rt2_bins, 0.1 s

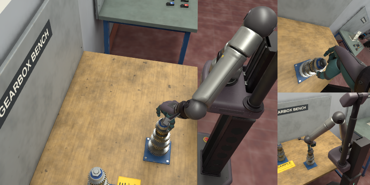R 311 278 266, 0 0 -100, 65 -76 0, 42, tips 16 8 124, 15 88 125, 6 43 74, -10 40 66, -21 39 59. Base. Camera 389 967 1236, 4 -65 -76, -99 -14 6

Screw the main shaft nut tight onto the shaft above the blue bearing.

0 128 128 128 128 128 128 145 128 128 128 128 127 128 128 128 128 128 128 128 128 128 128 128 128 128
